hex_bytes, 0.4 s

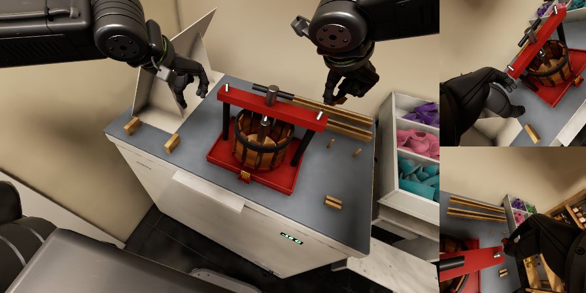R 240 269 336, 0 100 2, 92 -1 40, 6, tips 13 27 104, 13 53 105, 6 38 53, -9 35 47, -18 35 43. L -62 293 365, 1 100 0, -67 1 -74, 39, tips 13 -13 105, 20 -64 105, 5 -65 105, -9 -34 55, -18 -33 50. Base. Head 17 52. Camera 546, 0 79 61, 100 0 0

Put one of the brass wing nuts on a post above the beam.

7F479A8558007EF803FFF8008008008008008008008008008008008008008008007FE7FC80280080080083E800800800800800800800800800800800800800800800800800800800800
